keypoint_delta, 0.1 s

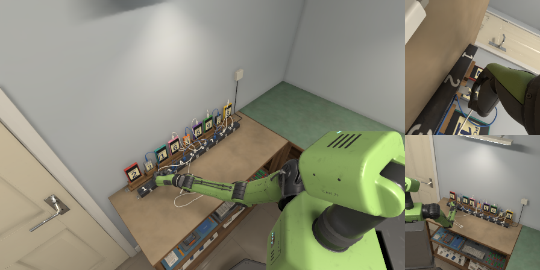R -271 970 667, -49 21 85, -87 -1 -50, 0, tips 16 38 105, 19 53 105, 7 44 67, -10 42 60. Base. Camera 1041, -2 72 70, 100 3 0

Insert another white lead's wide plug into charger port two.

R500503501509501505489501493t502489501i498513502m500499503r500499505
